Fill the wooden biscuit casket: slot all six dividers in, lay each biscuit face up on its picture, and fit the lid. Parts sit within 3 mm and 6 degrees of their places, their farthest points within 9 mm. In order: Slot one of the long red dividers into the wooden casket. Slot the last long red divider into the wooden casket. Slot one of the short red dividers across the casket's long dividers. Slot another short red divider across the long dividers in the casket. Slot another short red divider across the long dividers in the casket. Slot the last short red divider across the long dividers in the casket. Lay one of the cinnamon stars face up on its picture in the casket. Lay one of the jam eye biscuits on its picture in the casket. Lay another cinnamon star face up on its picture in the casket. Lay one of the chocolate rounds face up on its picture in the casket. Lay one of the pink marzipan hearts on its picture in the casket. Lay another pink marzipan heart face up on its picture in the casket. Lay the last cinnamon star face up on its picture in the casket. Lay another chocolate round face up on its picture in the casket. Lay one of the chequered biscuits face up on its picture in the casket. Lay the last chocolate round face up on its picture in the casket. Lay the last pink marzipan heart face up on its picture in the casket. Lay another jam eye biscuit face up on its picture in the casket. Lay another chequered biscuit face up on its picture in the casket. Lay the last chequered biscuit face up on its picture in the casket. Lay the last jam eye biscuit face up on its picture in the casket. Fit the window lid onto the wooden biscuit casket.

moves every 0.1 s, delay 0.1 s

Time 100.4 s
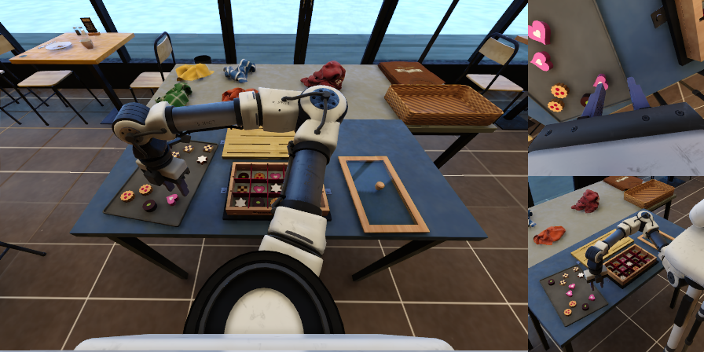C552 R435618328501600499594498466040e526557331 E500552

R478516502501495501500
R489515501
R497510501
R500505500500500500500
hold
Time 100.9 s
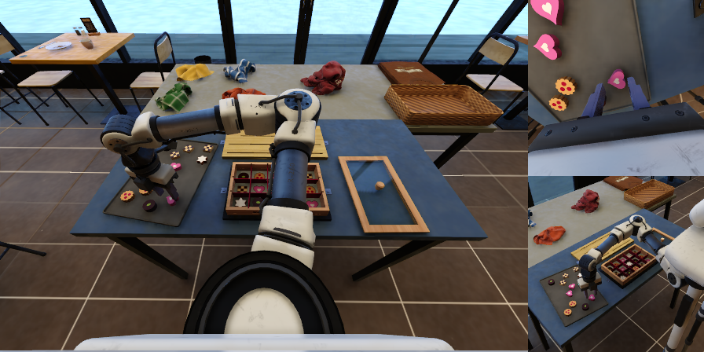C552 R426624329501600500596499472040e516561335 E500552

hold
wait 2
R500506500
R500512500
R500513499
R500509499
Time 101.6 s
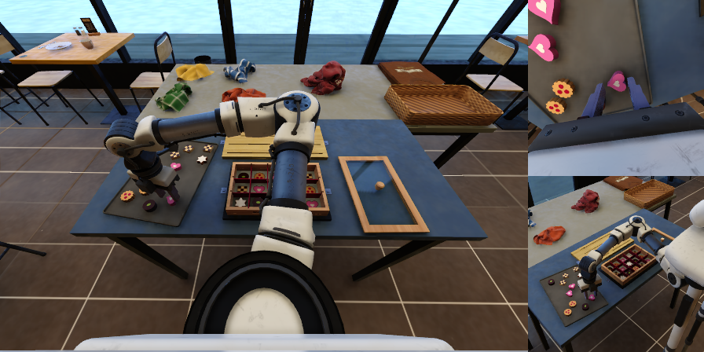C552 R426627329501600500596499472040e516562335 E500552

R500504500
hold
hold
R500500500500501500497
hold
R500500500500500500500
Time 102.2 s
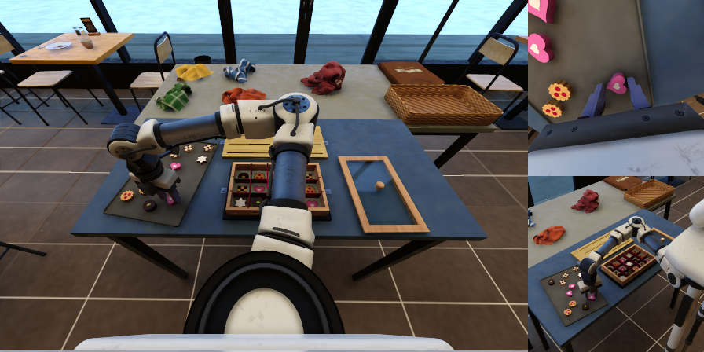C552 R426629329501600500596499471040e515563335 E500552

hold
R500500500500500500497
hold
R500500500500500500497
hold
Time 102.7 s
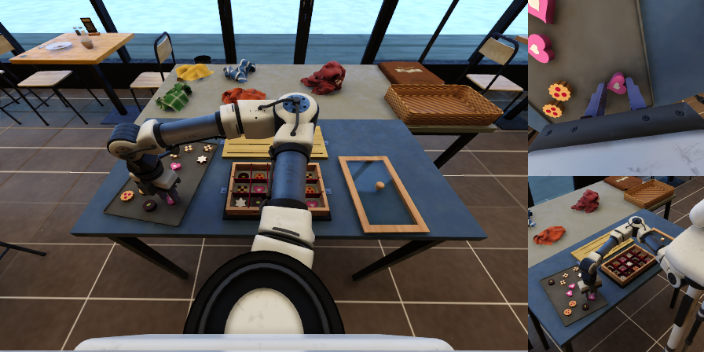C552 R426629329501600500596499471034e515563335 E500552

hold
R500500500500500500497
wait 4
R500487500
R502473501500498500500
R514463504500491500500
